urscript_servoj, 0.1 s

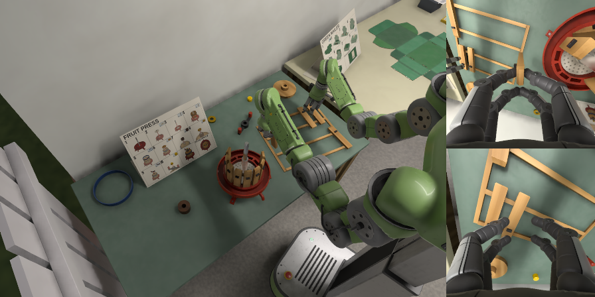R joints 34 27 4 73 137 132 11, 502 -453 68, 2 8 -100, 2 100 8, 36, tips 19 -26 147, 18 26 147, -18 26 147, -18 -26 147. L joints -27 14 69 19 54 -117 -35, 540 -108 200, -2 -27 -96, 23 94 -27, 6, tips 19 10 146, 18 -12 147, -18 -6 145, -18 4 145. Torso joints 778. Base. Camera 201 627 1220, 36 -43 -83, -77 -63 0
servoj([0.5865, 0.4633, 0.0639, 1.2743, 2.3860, 2.2983, 0.1898]) # right
rq_move(182) # right
set_thumb([0.019, -0.026, 0.147]) # right
set_index([0.018, 0.026, 0.147]) # right
set_middle([-0.018, 0.026, 0.147]) # right
set_ring([-0.018, -0.026, 0.147]) # right
servoj([-0.4718, 0.2402, 1.2084, 0.3307, 0.9386, -2.0415, -0.6076]) # left
rq_move(243) # left
set_thumb([0.019, 0.010, 0.146]) # left
set_index([0.018, -0.012, 0.147]) # left
set_middle([-0.018, -0.006, 0.145]) # left
set_ring([-0.018, 0.004, 0.145]) # left
set_torso([0.778])
set_base([0.000, 0.000, 0.0000])

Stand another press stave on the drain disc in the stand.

servoj([0.5622, 0.4927, 0.0134, 1.1929, 2.4461, 2.0966, 0.6529]) # right
servoj([-0.4782, 0.2922, 1.2075, 0.2774, 0.8287, -2.1741, -0.5669]) # left
rq_move(255) # left
set_thumb([0.019, -0.008, 0.138]) # left
set_index([0.018, 0.015, 0.132]) # left
set_middle([-0.018, 0.017, 0.132]) # left
set_ring([-0.018, -0.020, 0.131]) # left
set_torso([0.783])
set_base([0.000, 0.000, -0.0001])
